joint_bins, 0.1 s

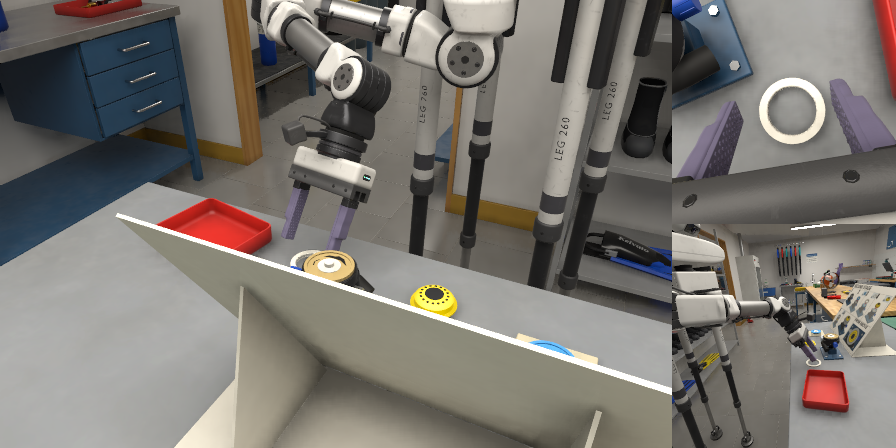R joints 68 103 -91 139 -115 69 77, 676 20 46, 54 4 -84, 5 -100 -1, 70. Torso joints 573. Camera 1105 471 462, -62 -58 -53, -67 74 -3

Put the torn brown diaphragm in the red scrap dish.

126 132 137 123 139 128 121 87 128
